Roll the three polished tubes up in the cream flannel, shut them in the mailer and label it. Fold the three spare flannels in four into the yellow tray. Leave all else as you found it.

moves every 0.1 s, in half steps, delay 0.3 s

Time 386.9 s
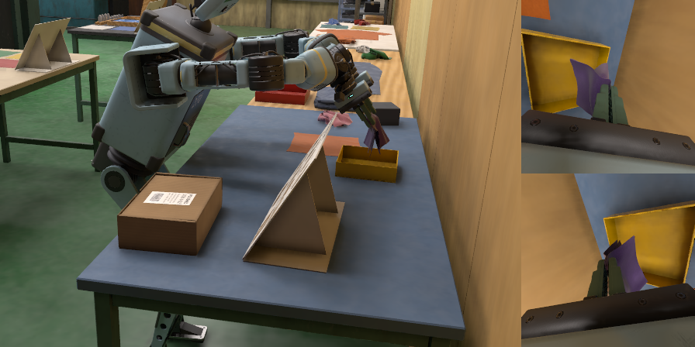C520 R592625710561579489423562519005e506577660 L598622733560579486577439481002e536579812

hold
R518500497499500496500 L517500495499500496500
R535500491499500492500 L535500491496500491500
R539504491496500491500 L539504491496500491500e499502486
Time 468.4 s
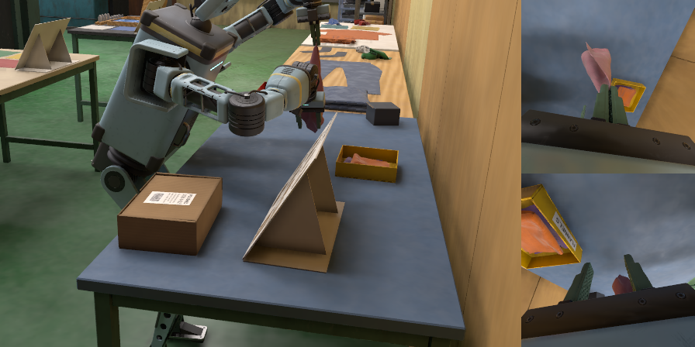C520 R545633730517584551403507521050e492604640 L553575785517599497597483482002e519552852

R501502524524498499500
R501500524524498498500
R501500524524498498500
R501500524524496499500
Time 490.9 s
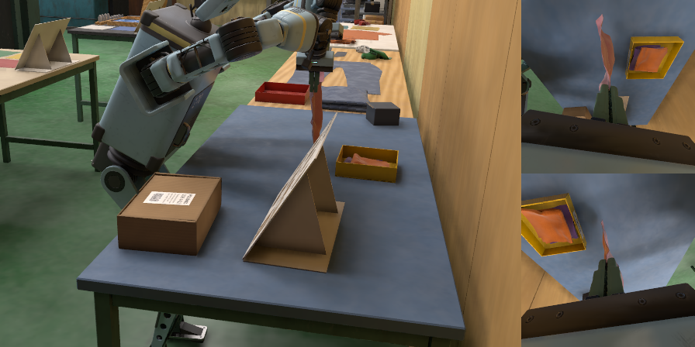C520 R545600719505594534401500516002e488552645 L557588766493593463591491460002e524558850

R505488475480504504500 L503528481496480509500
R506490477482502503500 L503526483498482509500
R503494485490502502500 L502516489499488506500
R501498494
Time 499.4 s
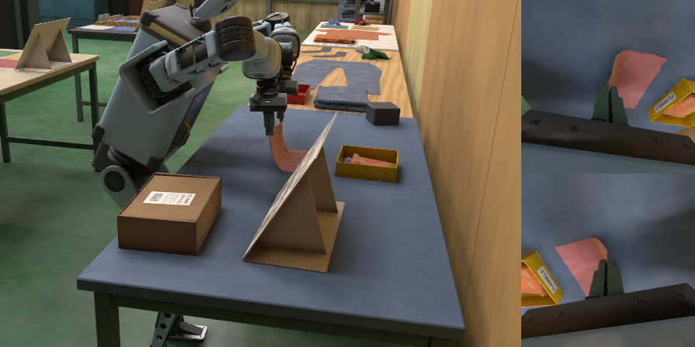C520 R510638715507599509402505518002e486554642 L522639768498594466598495481002e522570862

hold
hold
hold
R520500498501500506500 L516500499501500506500
R540502495502500512500 L532502496502500512500
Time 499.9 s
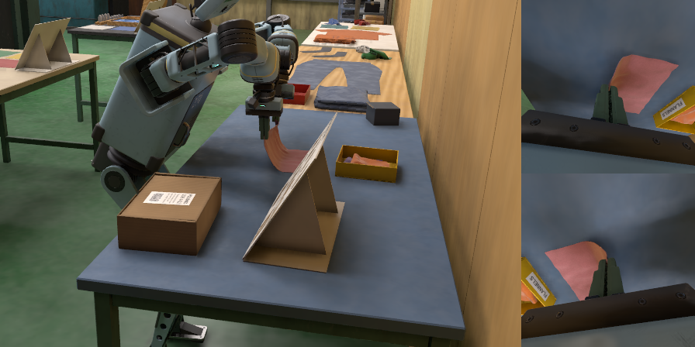C520 R509640716505599509402503519002e486555642 L520641768496594466598497481002e522571862

R546504493503500514500 L540502495503500514500
R544504494502500512500e514514508 L539502493502500512500
R542504494502500512500e516516511 L537504493502500512500
R542506494502500512500e518520511 L538508495502500512500
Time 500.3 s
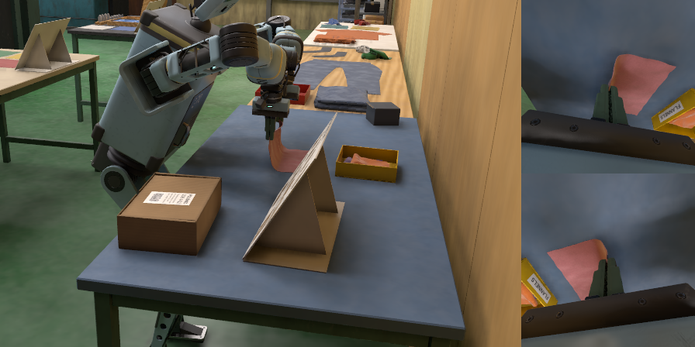C520 R515640715498599511402496519002e488558642 L525641768490594467598504481002e523572860

R544510496502500512500e521522512 L540510495502500512500
R544514494502500512500e521522514 L540514495502500512500
R540518495502500512500 L535516493502500512500
R538518495502500512500 L533516494502500510500
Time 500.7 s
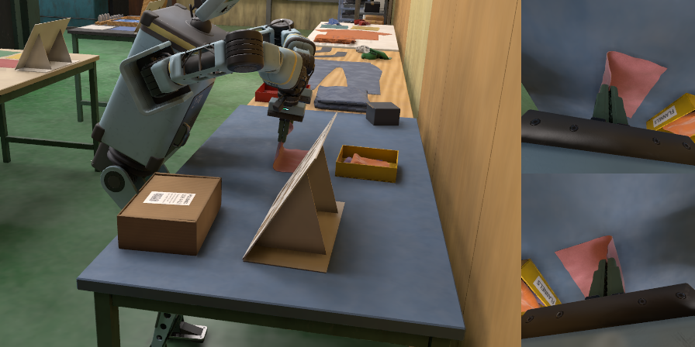C520 R525642714489599513403487518002e492562644 L534642767481593469597514481002e526575857

R535520493502500510500 L532518496502500510500e514514475
R534522496502502510500 L532522496502498512500e513510473
R534524496502502512500 L530526496502498512500e513518473
R532526496502500512500 L528526497502500512500
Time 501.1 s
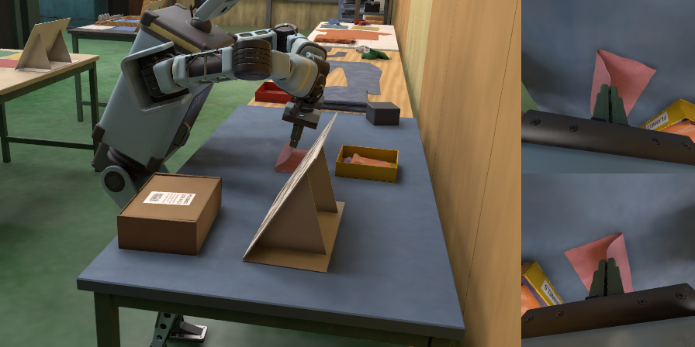C520 R533646712480597514404478518002e497568648 L542646765473591470596522481002e529579851

R528530497502500512500 L526530495502500512500
R526530497502500512500 L524530496502500510500
R524530496502500512500 L522530496504500509500
R522532496502500510500 L520532496504500509500
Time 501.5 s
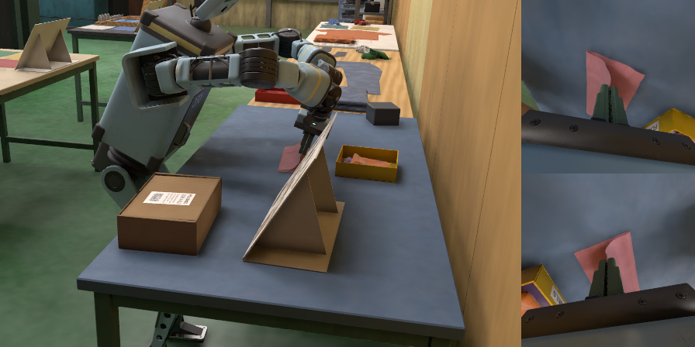C520 R540652712471594516407469518002e502575653 L548652765464589472593532482002e532584845

R520534496502500510500 L518534497502500510500
R516532497502500510500 L516532497502500510500
R508520499 L510520498501500506500
hold
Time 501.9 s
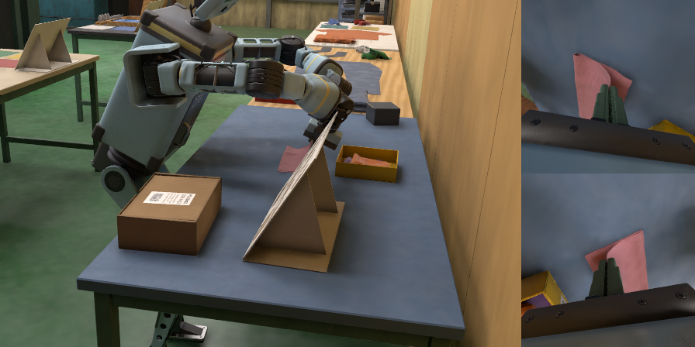C520 R545659711463591518410460517002e506583658 L552660764457586474590540483002e534590839

R500500500498500500500
hold
hold
L500500500
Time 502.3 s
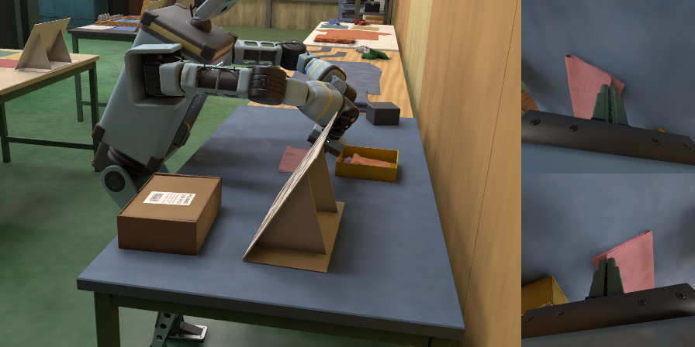C520 R546661711461590518411458517002e507586660 L553662764455585474589542483002e534592837

hold
hold
R498500500500500500512 L498500500500500502512
R496500501500500500514 L496502501500500502514
R500498500 L500498502
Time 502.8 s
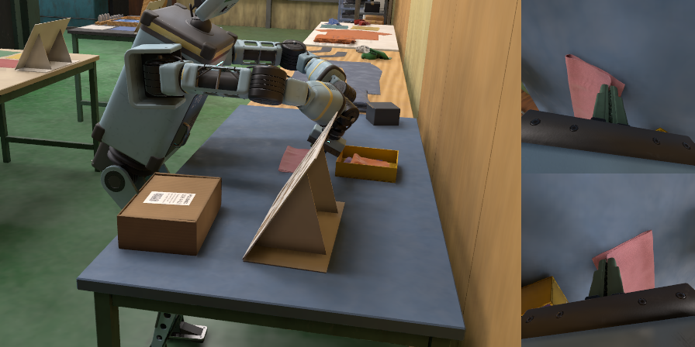C520 R546661711461590518411458517002e507586660 L553662764455585474589542483002e534592837

R507492497500500500516 L507494503
R511486496e503490507 L513488504
R511482496500500500514e503486506 L513482504500500498508e502484498
R509478496497500494500 L511476504504502491500
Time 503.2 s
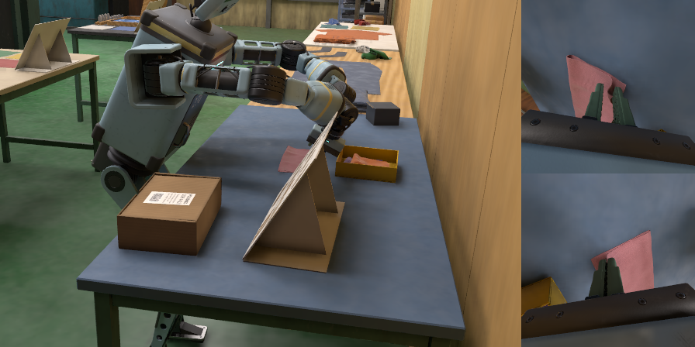C520 R546661710461590518411458517003e507586660 L553662764454585474589543483016e534592837

R509472496496498489506 L509474504507504484506
R507464497493498485500 L509466504509506482500
R506464497493498487500 L509464504509504484500
R504476499497500493500 L504476501506502491500
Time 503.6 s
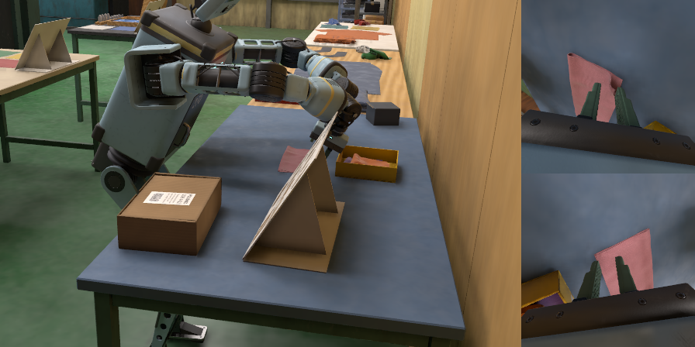C520 R548657710464592516410461517030e506581660 L556657765458588476591539483030e535587837

R502492500
R500500500500500500500 L500500500
hold
R498500500500500498503 L500500500500502498503
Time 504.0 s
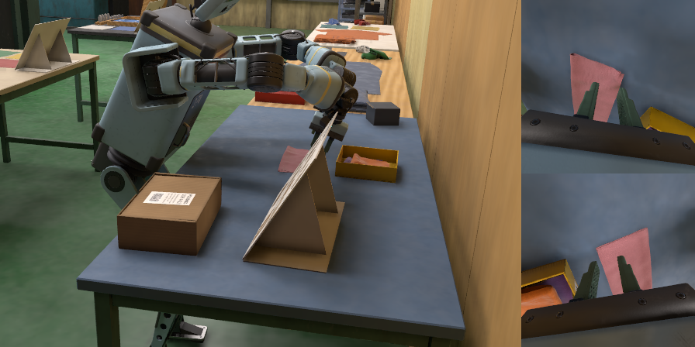C520 R549650709471595513407469518030e505577659 L557651766466592482593531483030e534582837

R489498504497506496500 L505498495501508496500
R477498508495514495500e490476488 L510496490504516491500
R476496511495518495500 L512496488504520489500
R476496513495518495503 L510498490504520489503
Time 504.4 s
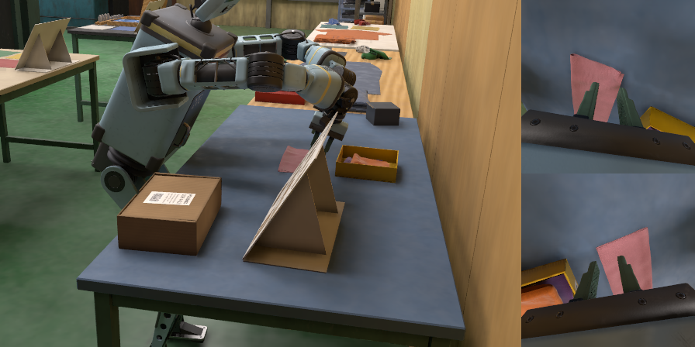C520 R549651709472595512406470519033e505576658 L557652766466593483593530481033e534582837

R476498513495518495500 L510498490506520489500
R476498513495518495500 L510496488506520489500
R478496512495518493500 L508498486504520489500e503486473
R478498512495516493504 L508498488504520489505
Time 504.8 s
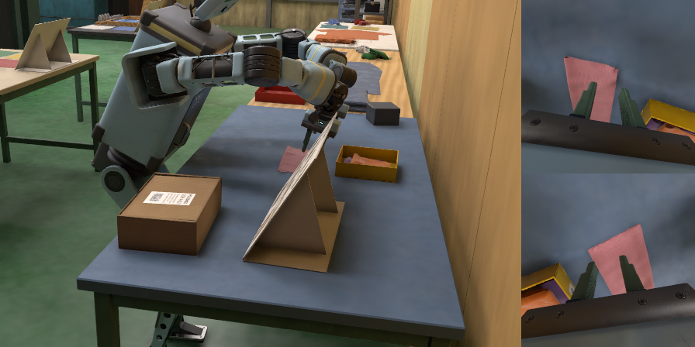C520 R544650712477597512409475532036e502571655 L560651763472595490592524469036e535580831

R478498514495516495500 L508498488504520489500
R480498514495518495500e495476505 L508498488504518489500
R482498514495518495500e495474507 L506500489504518489500
R482498514495516495505e498480509 L504500489506520489504
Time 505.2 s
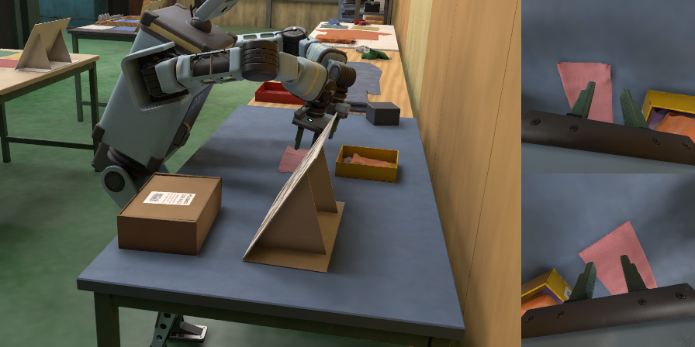C520 R539649715484598510413481545040e500567654 L562650760479598498588518455041e536578825

R483500515495516493500e498480511 L502500487506520489500
R484500513495518493500e498480511 L502500487504520489500
R485498515495520497500e501482516 L499500486500522492500
R485500517496520499504 L497500486497522496504
